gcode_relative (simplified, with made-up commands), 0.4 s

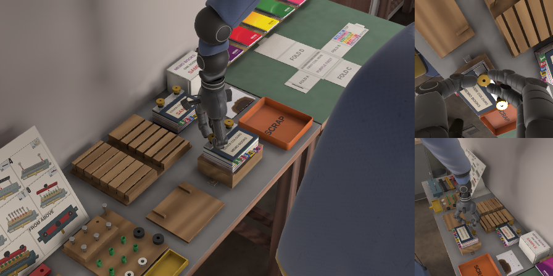R 680 -82 912, 0 -1 -100, 95 -31 0, 18, tips 0 -24 159, 15 16 161, -15 16 161. Base. Camera -295 657 2028, 59 -44 -67, -59 -81 0

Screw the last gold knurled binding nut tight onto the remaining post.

G91 G1 X0.0 Y0.5 Z-0.3 A0.0 B0.1 C-6.6 S0.0
M100 (thumb) 0.0 8.3 -3.8
M100 (index) 0.0 -3.9 -3.8
M100 (middle) 0.0 -4.1 -3.8
